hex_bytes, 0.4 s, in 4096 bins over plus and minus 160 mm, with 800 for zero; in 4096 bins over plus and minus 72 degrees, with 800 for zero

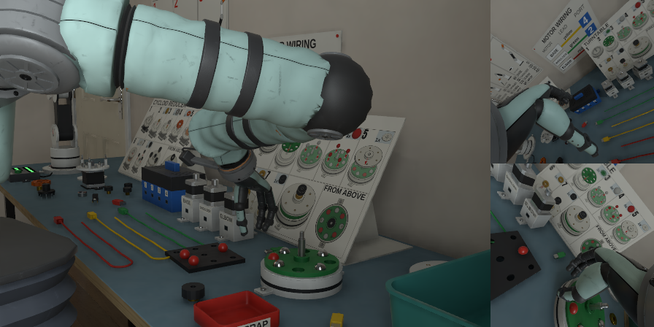R 15 257 909, -1 100 -1, 70 1 71, 32, tips 12 17 105, 20 61 105, 5 61 105. L -337 -26 1176, 0 100 0, -64 -1 -77, 81, tips 13 10 103, 18 -89 104, 3 -90 105. Base. Camera 339, 0 16 99, 100 0 0

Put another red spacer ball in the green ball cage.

AED8838427F07FC99D9978008008008008008008008008007FA803800800800800000800800800800800800800800800800800800
